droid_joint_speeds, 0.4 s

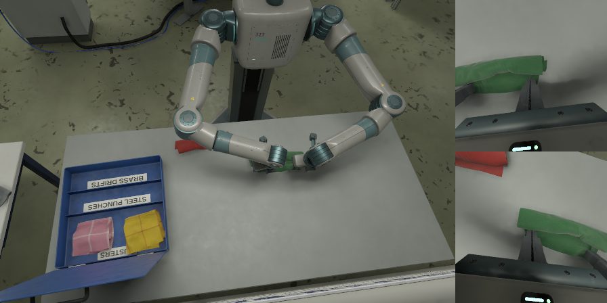R joints 81 21 -94 92 94 -90 -118, 550 -70 896, -26 -4 -97, -15 99 0, 2. L joints 79 26 -91 93 93 -90 -113, 558 102 896, -26 0 -97, -1 100 0, 2. Torso joints 748. Base. Camera 1030 -316 2045, -45 8 -89, 11 99 4

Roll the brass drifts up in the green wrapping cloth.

[0.03, 0.07, 0.02, 0.17, -0.09, 0.06, 0.13, 1.00, 0.04, 0.03, 0.00, 0.15, -0.08, 0.02, 0.10, 1.00, 0.000, 0.000, 0.000, 0.000]
